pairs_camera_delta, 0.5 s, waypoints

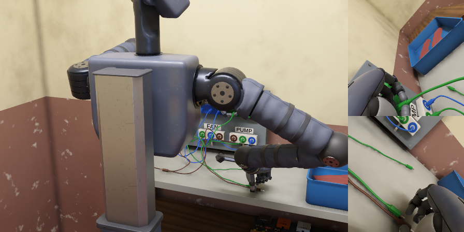R 305 266 1433, 18 91 38, 48 -42 77, 9, tips 17 30 106, 18 64 108, 7 44 74, -10 40 66, -21 39 60. L 255 4 1650, 39 88 28, -86 24 45, 0, tips 18 -37 105, 19 -56 107, 7 -45 63, -10 -43 56, -22 -42 51. Base. Camera 673, -2 -96 -28

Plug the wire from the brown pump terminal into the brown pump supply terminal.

R: position x=-7 y=+13 z=-8 rotation rx=-2.9 ry=-0.3 rz=+1.5 thumb thumb_x=+0 thumb_y=+0 thumb_z=+0 index index_x=+0 index_y=+0 index_z=+0 middle middle_x=+0 middle_y=+0 middle_z=-1 ring ring_x=+0 ring_y=+0 ring_z=-1 little little_x=+0 little_y=+0 little_z=+0 | L: position x=+0 y=-10 z=+10 rotation rx=+3.3 ry=-0.9 rz=-1.8 thumb thumb_x=+2 thumb_y=-18 thumb_z=-11 index index_x=+5 index_y=+21 index_z=-17 middle middle_x=+0 middle_y=+0 middle_z=+0 ring ring_x=+0 ring_y=+0 ring_z=+0 little little_x=+1 little_y=+1 little_z=+1 | base forward=+0 left=+0 turn_left=+0.0
